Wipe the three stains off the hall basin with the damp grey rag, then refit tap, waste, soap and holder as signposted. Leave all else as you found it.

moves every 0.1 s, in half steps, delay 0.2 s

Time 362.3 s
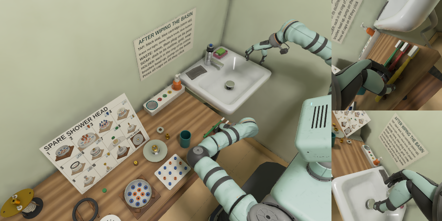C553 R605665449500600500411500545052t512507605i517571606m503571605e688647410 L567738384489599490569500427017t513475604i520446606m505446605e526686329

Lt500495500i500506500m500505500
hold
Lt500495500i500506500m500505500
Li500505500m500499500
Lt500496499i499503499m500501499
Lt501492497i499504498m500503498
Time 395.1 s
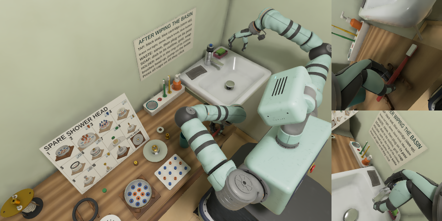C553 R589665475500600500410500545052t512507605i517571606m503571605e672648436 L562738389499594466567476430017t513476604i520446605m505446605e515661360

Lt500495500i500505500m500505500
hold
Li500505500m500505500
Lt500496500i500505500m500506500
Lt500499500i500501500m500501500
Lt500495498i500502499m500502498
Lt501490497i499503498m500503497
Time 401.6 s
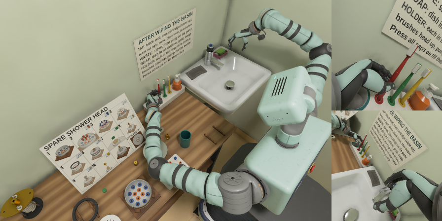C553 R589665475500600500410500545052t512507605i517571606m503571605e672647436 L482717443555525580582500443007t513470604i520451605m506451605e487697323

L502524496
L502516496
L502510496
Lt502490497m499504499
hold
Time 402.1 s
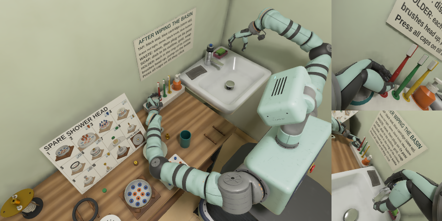C553 R589665475500600500410500544052t512507605i517571606m503571605e672647436 L482723443555525580582500443007t513470604i520451605m506451605e489698324

hold
Lt501495498i499503499m500502499
Lt499500500i500501500m501500500
Lt500501500i500499500m501499500
Lt500501500i500498500m500498500
Lt500502500i500497500m500497500
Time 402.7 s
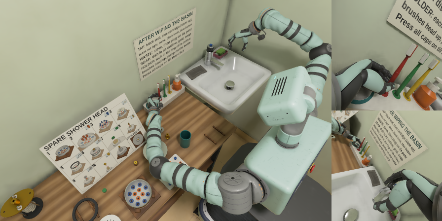C553 R589665475500600500410500545052t512507605i517571606m503571605e672647436 L482723443555525580582500443009t513472605i520450605m506450606e489698324

Lt500502500i500497500m500497500
Lt500506500i500494500m500494500
hold
hold
hold
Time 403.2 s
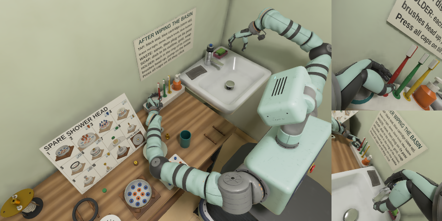C553 R589665475500600500410500545052t512507605i517571606m503571605e672647436 L482723443555525580582500443020t513477605i520444605m506444605e489698324

hold
hold
hold
hold
hold
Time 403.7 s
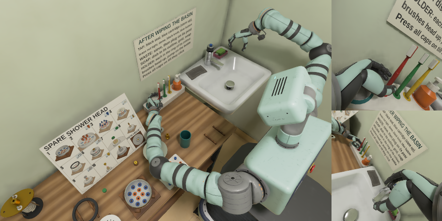C553 R589665475500600500410500544052t512507605i517571606m503571605e672647436 L482723443555525580582500443023t513479604i520443605m506443605e489698324

hold
L497474488t500502500i500498500m500498500
L491446480t500508500i500493500m500492500
L489420470500500502500t500513500i500487500m500487500
L488402461500502502500t500517500i500484500m500484500e466450460
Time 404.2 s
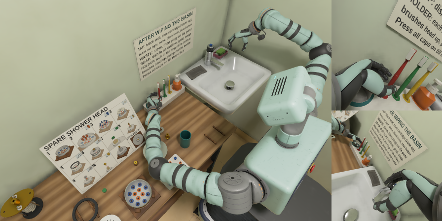C553 R589665475500600500410500544052t512507605i517571606m503571605e672647436 L481718442555525580582500443028t513481604i520440605m506440606e487697321

L492392450500504504500t500518500i500482500m500483500e458426454
L499392442500508506500t500518499i500482499m500482499e460416446
L513406431500512510500t500513499i500488499e465414438
L527426423497516514500e473418433
L544456420497520518500m500498500e483428431
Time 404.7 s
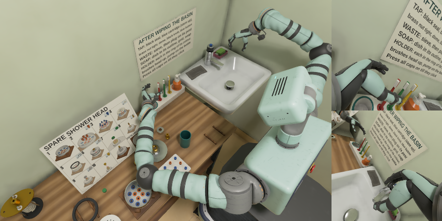C553 R589665475500600500410500544052t512507605i517571606m503571605e672647436 L479691428557529577580504440078t513506604i520415605m506415605e477680306

L556480420497524522500
L555494436495524524500
L546502452495524524500e507386488
L538502458497522522500e516362505
L536498454497526528500e528372509
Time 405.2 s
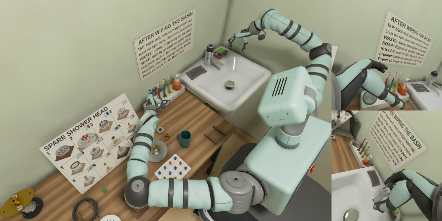C553 R589665475500600500410500545052t512507605i517571606m503571605e672647436 L491686410564544563564516425081t513509604i520413605m506413605e475659292

L544498448492534536500
L542500448490538540500
L540498452492540542500
L538500456492542542500
L536498460490542544500e529444515
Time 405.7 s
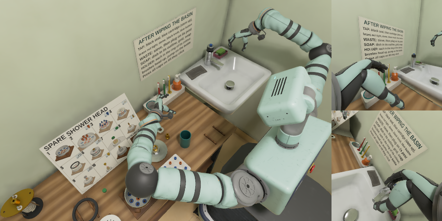C553 R589665475500600500410500544052t512507605i517571606m503571605e672648436 L501687396561567542531528409081t513509604i520413605m506413605e482632292

L536500464490542546500e526456511
L534500463490542546500e522464509
L534504463490542544500e520470509
L534508463492542544500e518474511
L534520463492542542500e513482513
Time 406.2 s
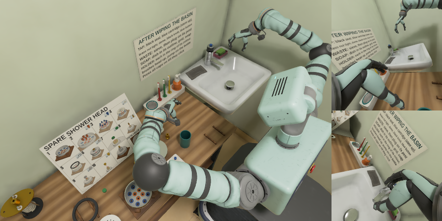C553 R589665475500600500410500544052t512507605i517571606m503571605e672647436 L510689385539591515482524404081t513509604i520413605m506413605e489620292

L534528463492540542500e511486517
L529544467492536538500e507492524
L525560473495530532500e506494538
L519566481497520522500e500504544
L511562488497512512500
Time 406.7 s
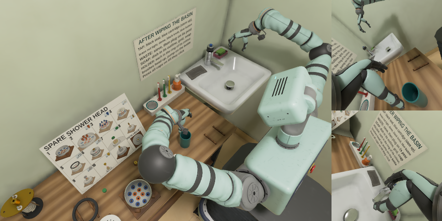C553 R589665475500600500410500545052t512507605i517571606m503571605e672647436 L517700376506600501445504417081t513509604i520413605m506413605e492616298

L504546492
L500528494
L500510496
L500500498
hold
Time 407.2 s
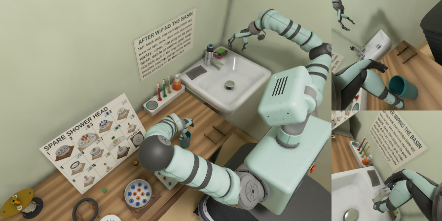C553 R589665475500600500410500544052t512507605i517571606m503571605e672647436 L518711375501600500440500420081t513509604i520413605m506413605e490619304

hold
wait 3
L498498498
hold
hold
L498514496
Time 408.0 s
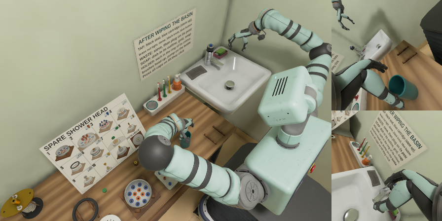C553 R589665475500600500410500544052t512507605i517571606m503571605e672647436 L518712375501600500441500420081t513509604i520413605m506413605e490619304

L496534496
L498540498
L500538498
L500528498
L500518496
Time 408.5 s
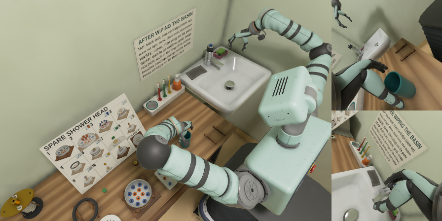C553 R589665475500600500410500545052t512507605i517571606m503571605e672647436 L517718375501600500440500420081t513509604i520413605m506413605e488623306

hold
hold
hold
Lt500492501i500507501m500505500
hold
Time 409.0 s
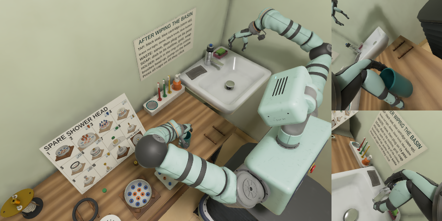C553 R589665475500600500410500545052t512507605i517571606m503571605e672647436 L517723375501600500441500420081t513509604i520413605m506413605e487626308

Li500506500m500505500
Lt500496500i500504500m500505500
Lt500496500i500504500m500505500
Li500505500m500505500
Lt500496500m500505500
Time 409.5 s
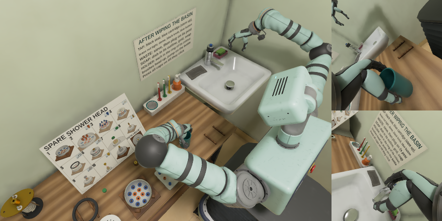C553 R589665475500600500410500544052t512507605i517571606m503571605e672647436 L517723375501600500441500420066t513500605i520421605m506420605e487626308

Lt500496500i500504500m500505500
Li500505500m500505500
Lt500497500i500505500m500505500
Lt500496500i500505500m500505500
Lt500501500i500499500m500505500
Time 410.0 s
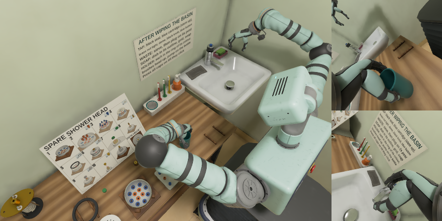C553 R589665475500600500410500544052t512507605i517571606m503571605e672647436 L517723375501600500441500420054t513495605i520429605m506428605e487626308

Lt500497500i500501500m500501500
Lt500491500i499504500m500502500
Lt501485499i499507500m500505499
hold
Lt501486499i500508500m500507499
Li499508499m500508499
Lt500486499
Li499508499
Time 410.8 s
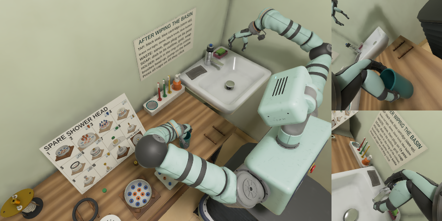C553 R589665475500600500410500545052t512507605i517571606m503571605e672647436 L517723375501600500441500420051t513493605i520430606m506430605e487626308

hold
L500484498
L498462500
L484444509
L461432522500496500500
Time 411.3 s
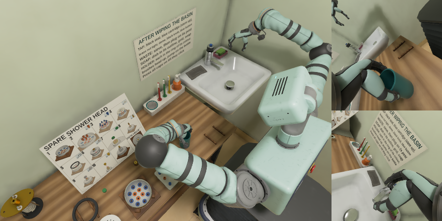C553 R589665475500600500410500545052t512507605i517571606m503571605e672647436 L517721375501600500441500420051t513493605i520430605m506430605e488624307

L436432539500494500500
L418440552500492500500
L409448558500490500500
L405450562502490500500
L409454564502486500500
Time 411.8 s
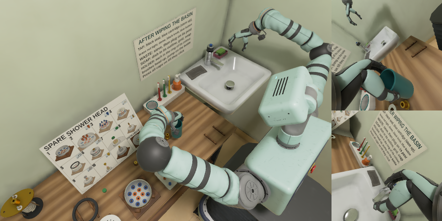C553 R589665475500600500410500545052t512507605i517571606m503571605e672647436 L504705383501600500444500417051t513493605i520430605m506430605e489622304

L417460570500480502500
L431468577502474502500
L446478584502468502500e511532571
L462488588502462502500e517536579
L474496589502458502500e528532583
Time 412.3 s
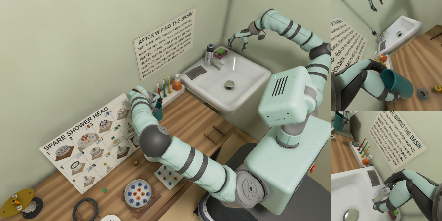C553 R589665475500600500410500545052t512507605i517571606m503571605e672647436 L480694403502600500458500409051t513493605i520430605m506430605e490626317

L482504587502456502500e530538581
Re496500504 L486512583502458502500e533548580
L489528566502466502500
L494542542502476502500
L497544522502486502500
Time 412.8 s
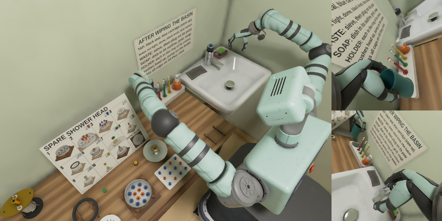C553 R589665475500600500410500545052t512507605i517571606m503571605e672647436 L472695429502600499497499400051t513493605i520430605m506430605e499639341

L498532506
L500516498
hold
hold
L502498496
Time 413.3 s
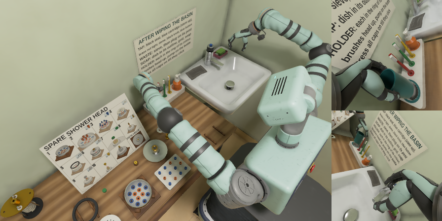C553 R589665475500600500410500544052t512507605i517571606m503571605e672647436 L471704434501600500506500400051t513493605i520430605m506430605e500644345

hold
hold
hold
hold
hold
